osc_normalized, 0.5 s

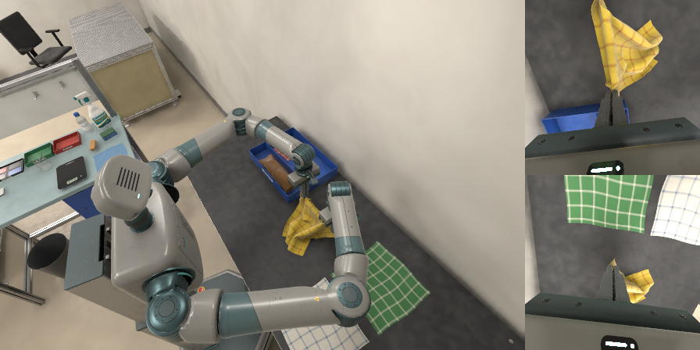R 647 -63 141, 1 1 -100, -98 -17 -1, 2. L 612 137 144, 1 0 -100, -98 -18 -1, 3. Base. Camera 320 -497 1150, 12 63 -77, 93 -35 -13

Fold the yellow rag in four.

[0.192, 0.005, -0.171, 0.022, -0.063, -0.002, 1.00, 0.189, 0.007, -0.175, 0.005, -0.064, 0.000, 0.92, 0.000, 0.000, 0.000]
